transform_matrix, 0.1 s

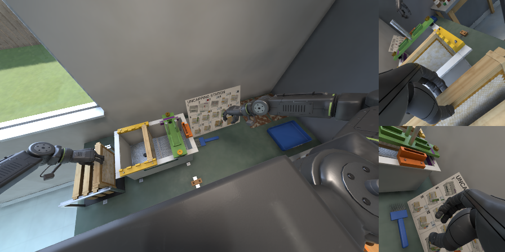R 423 -360 296, 0 0 -100, 82 57 0, 24, tips 13 21 104, 20 57 105, 5 57 105, -9 34 56, -18 33 50. L 444 348 238, 0 0 -100, 1 100 0, 21, tips 13 -23 104, 20 -57 105, 5 -57 105, -8 -35 47, -18 -35 43. Base. Head -19 57. Camera 121 -22 863, 51 -18 -84, -33 -94 0
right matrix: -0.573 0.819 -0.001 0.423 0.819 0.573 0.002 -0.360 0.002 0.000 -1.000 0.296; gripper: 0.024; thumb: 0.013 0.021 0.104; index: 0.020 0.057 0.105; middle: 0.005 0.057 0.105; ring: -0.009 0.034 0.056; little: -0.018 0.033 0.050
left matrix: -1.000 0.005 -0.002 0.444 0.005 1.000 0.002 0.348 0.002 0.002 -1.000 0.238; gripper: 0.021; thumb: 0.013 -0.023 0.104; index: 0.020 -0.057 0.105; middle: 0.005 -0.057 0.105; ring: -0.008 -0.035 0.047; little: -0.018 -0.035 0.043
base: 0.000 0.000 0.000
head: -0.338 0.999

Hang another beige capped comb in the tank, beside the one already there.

right matrix: -0.573 0.819 0.000 0.423 0.819 0.573 0.003 -0.360 0.002 0.002 -1.000 0.296; gripper: 0.023; ring: -0.009 0.034 0.055; little: -0.017 0.033 0.050
left matrix: -1.000 0.005 -0.004 0.444 0.005 1.000 0.001 0.347 0.004 0.001 -1.000 0.289; gripper: 0.006; thumb: 0.016 -0.049 0.094; index: 0.019 -0.044 0.101; middle: 0.005 -0.044 0.100; little: -0.018 -0.035 0.042
head: -0.336 0.999
